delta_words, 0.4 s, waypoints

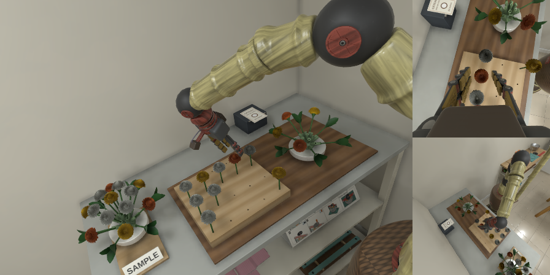R -29 587 710, 30 91 30, 70 0 -71, 55. Base. Camera 761, -12 59 80, 98 20 0

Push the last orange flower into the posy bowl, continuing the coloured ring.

R right 2 down 47 tipaway 0 B500500500
